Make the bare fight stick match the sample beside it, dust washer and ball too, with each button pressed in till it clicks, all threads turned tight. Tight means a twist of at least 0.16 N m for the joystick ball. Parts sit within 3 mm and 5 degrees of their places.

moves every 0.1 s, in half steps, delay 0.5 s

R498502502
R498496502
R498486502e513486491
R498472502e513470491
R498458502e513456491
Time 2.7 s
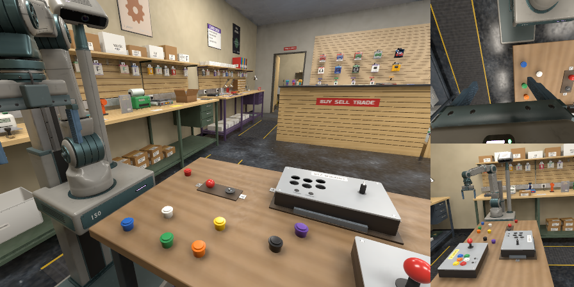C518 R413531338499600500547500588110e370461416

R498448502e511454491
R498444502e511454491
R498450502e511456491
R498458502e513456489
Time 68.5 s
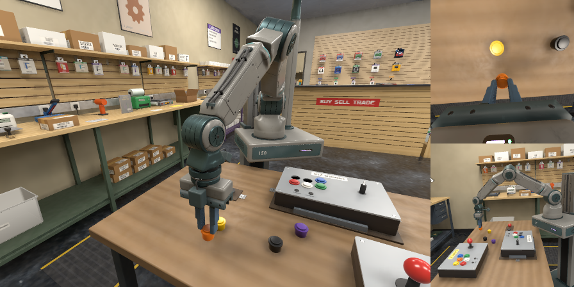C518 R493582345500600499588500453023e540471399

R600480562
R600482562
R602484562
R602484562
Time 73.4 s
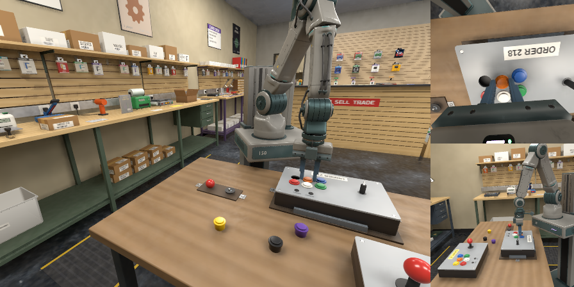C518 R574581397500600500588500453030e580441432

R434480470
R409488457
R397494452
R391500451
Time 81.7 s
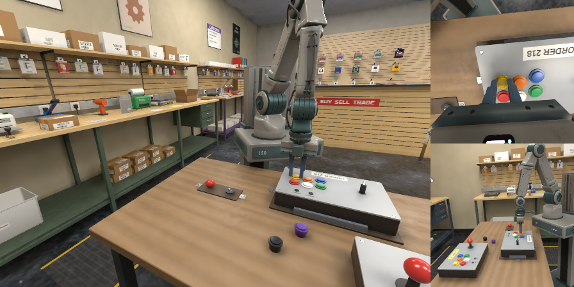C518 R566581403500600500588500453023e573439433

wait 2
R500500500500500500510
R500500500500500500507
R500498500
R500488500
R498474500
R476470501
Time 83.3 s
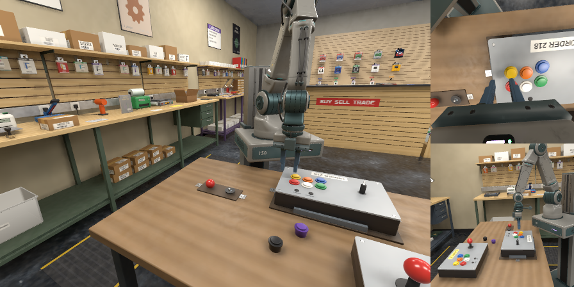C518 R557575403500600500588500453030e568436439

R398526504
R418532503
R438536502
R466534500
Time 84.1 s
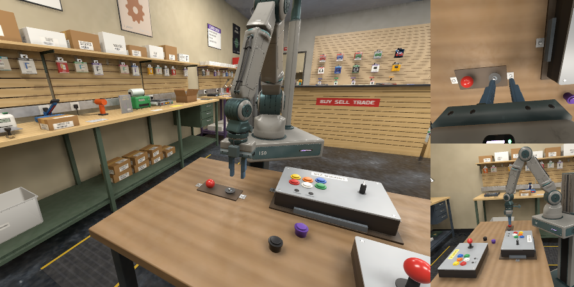C518 R514581404500600500588500453030e542443429

R500500500
hold
hold
hold
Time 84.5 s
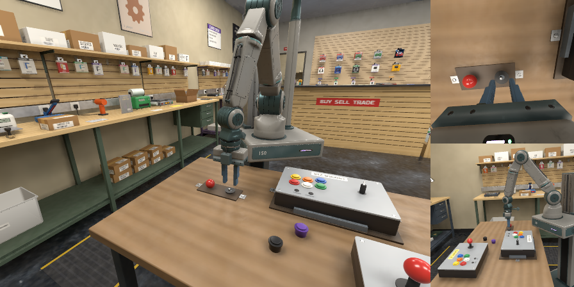C518 R509586403500600500588500453030e536447425

R500512500500500500522
R500522502
R498530502
R500528500
R500522500
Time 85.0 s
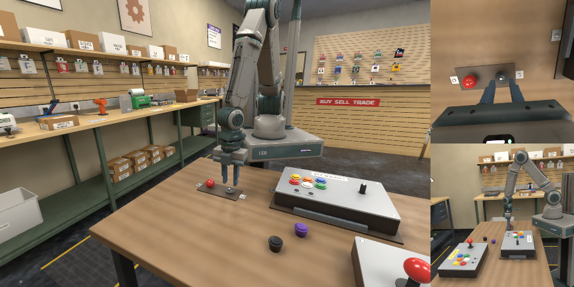C518 R509587403500600500588500453030e536447425

R500514498
R498508500
hold
hold
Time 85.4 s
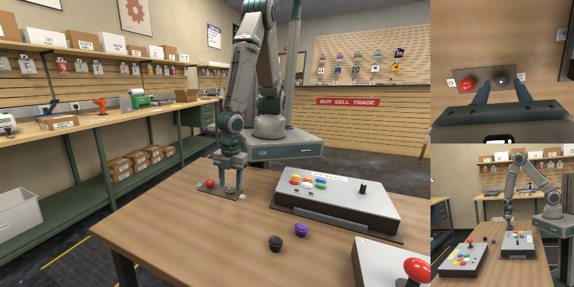C518 R509591404500600500588500453052e533449423

hold
R502498500500500500481
hold
R500500500
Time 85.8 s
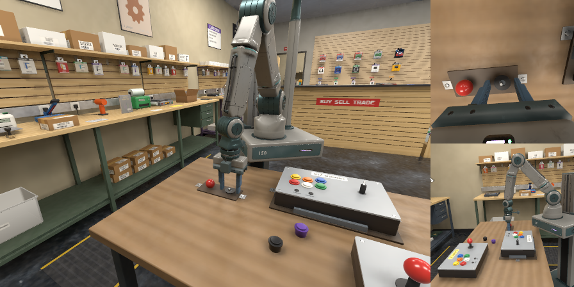C518 R509594404500600500588500453052e531451421

hold
R500494500
R502480500
R512466497
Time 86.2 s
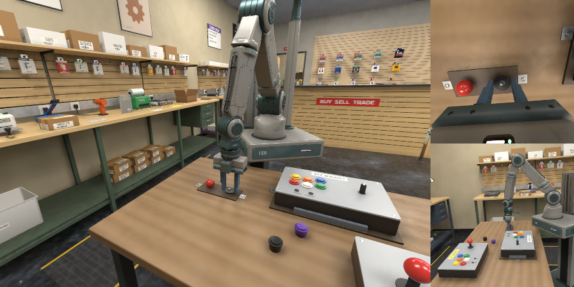C518 R509594404500600500588500453038e531451421

R528452492
R555448485
R581448475
R596456470
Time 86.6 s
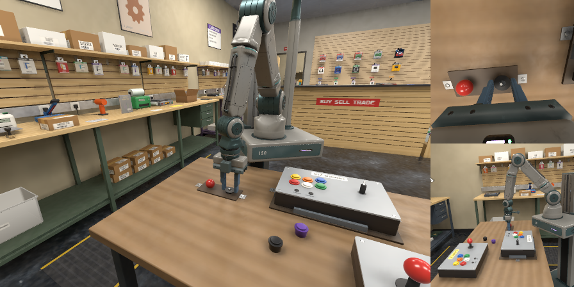C518 R509593404500600500588500453037e531451421

R604462470
R606470469
R608474469
R610476469
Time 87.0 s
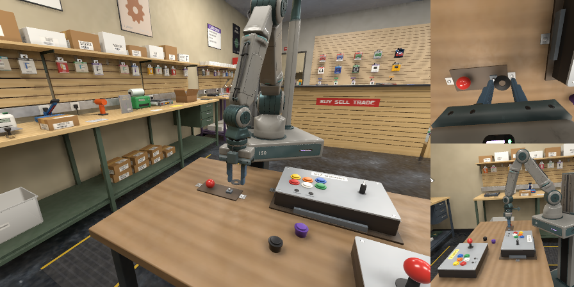C518 R516584402500600500588500453037e540445426

R610476467
R610480467500500498500
R608482467
R608482469e557502513
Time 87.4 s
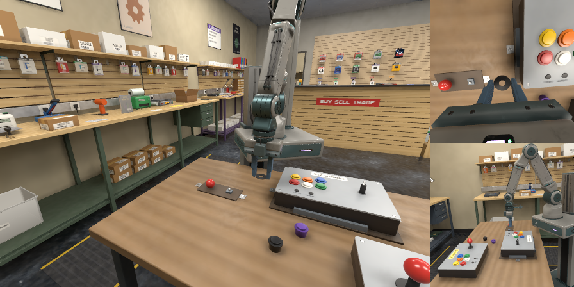C518 R537576396499600500588501453037e557440430

R608482469
R610484469
R610486467
R606488469
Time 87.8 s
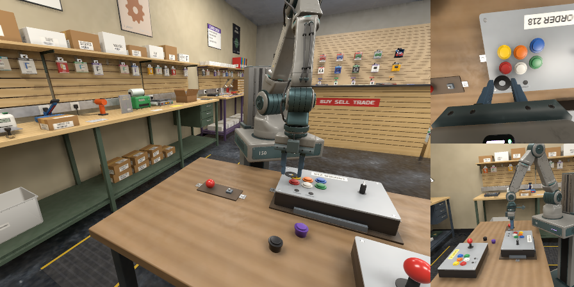C518 R559572390499600500588501453037e570438434

R600490472
R589496475
R573502478
R553510485
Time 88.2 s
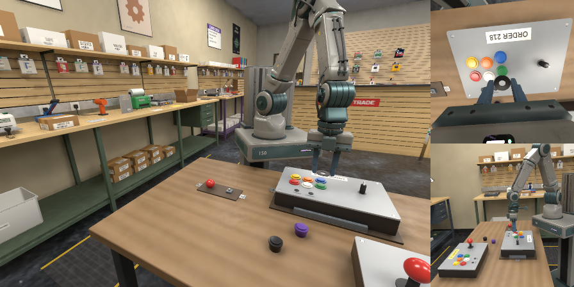C518 R581569384499600500588501453037e581439436

R528516492
R510516497
hold
hold
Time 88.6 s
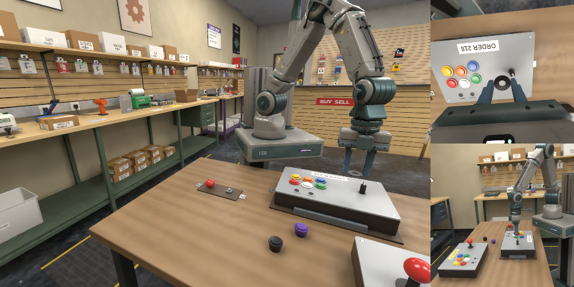C518 R600567378499600500588501453037e591442436

hold
hold
hold
R498504500
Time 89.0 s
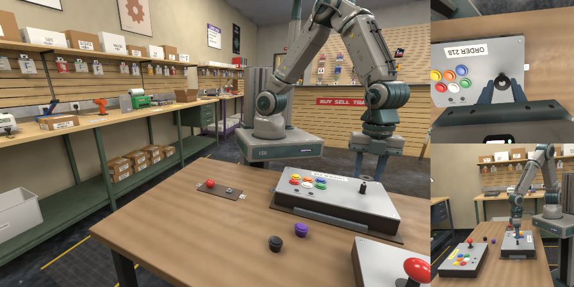C518 R606570377499600500588500453037e595445434

R496510500
R496516498
R498518498
R500516500
R500512502
R498514500
R498518500
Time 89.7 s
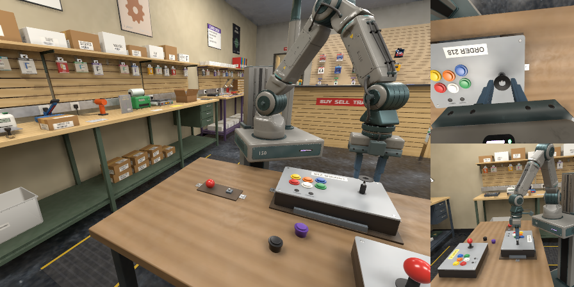C518 R605571377500600500588500453037e595445433

R500526500
R500530500
R500528500
R500522500
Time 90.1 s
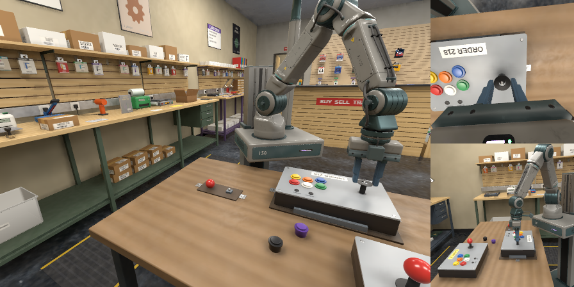C518 R605574377499600500588500453037e596447431

R500512500
R500506500
hold
hold
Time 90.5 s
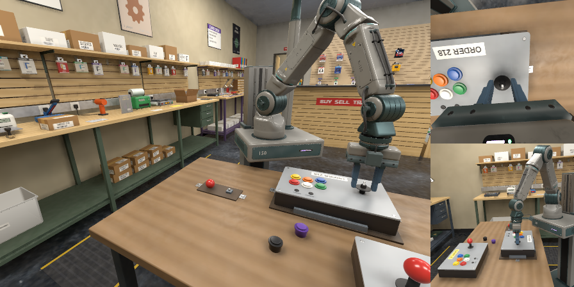C518 R605579377499600500588500453037e597449428

hold
R498500500500500500513
hold
hold
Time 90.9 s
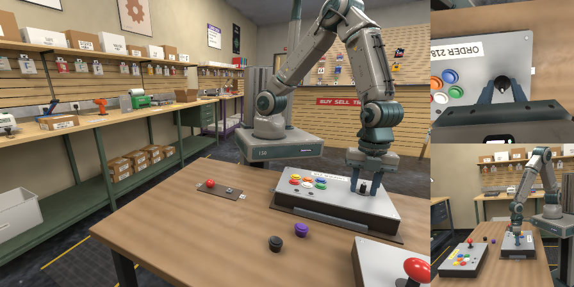C518 R605582377500600500588500453037e598451426

R500500500
R500494500
R500480500
R498460500500496500500
R494440502500490500500
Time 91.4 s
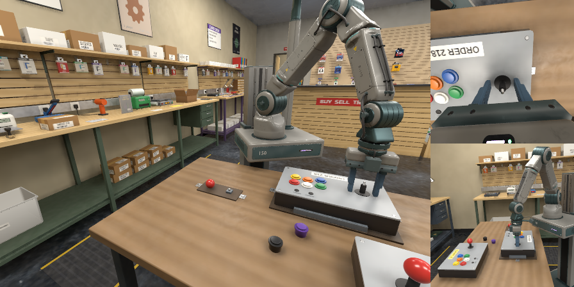C518 R605582377499600500588500453050e598451426

R473436510500478500500
R437442522500464500500
R408458530500454500500
R394474535500450500500
R392490537500448500500
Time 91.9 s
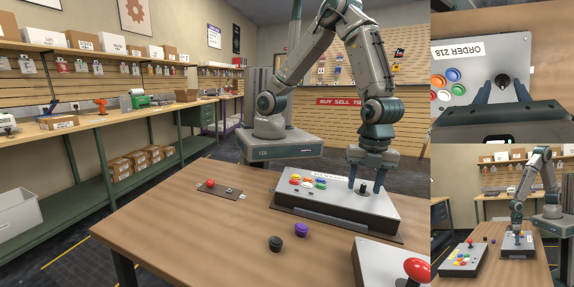C518 R605578377499600500588500453050e597448429

R390500537500448502500
R388506537502448502500
R388508537500450502500
R390512537500450502500
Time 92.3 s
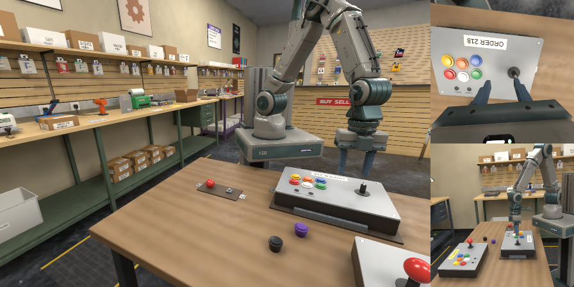C518 R594567380500600499597500474050e586440436

R390514537500448502500
R390516537500448502500
R390516537500448502500
R390516537500448502500
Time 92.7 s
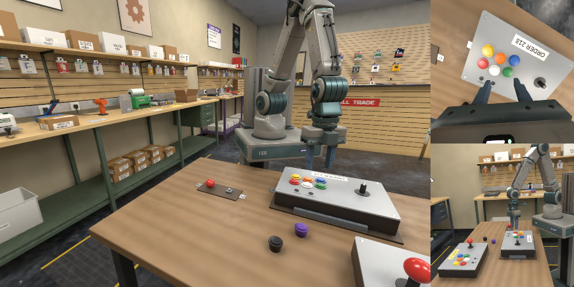C518 R572566387500600500600500510050e572436439

R390516537500448502500
R390518537500450502500e442510496
R390520537500450500500e438512496
R390520537500448502500e432516498
